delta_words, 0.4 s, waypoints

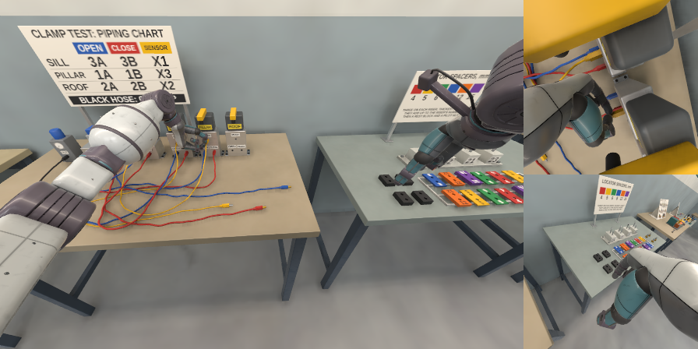R 363 274 340, -18 98 13, 83 7 56, 60, tips 22 3 153, 21 113 154, 9 54 92. L -255 433 736, 81 51 29, 52 -85 6, 0, tips 21 -48 133, 27 -70 138, 9 -55 79. Base. Head -4 40. Camera 532, 0 64 77, 100 0 0

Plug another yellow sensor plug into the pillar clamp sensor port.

R down 1 away 1 tipaway 0 open 1t500500500i500500500m500500500 L near 5 tipaway 0 open 1t501506500i499493499m500501502 B500500500
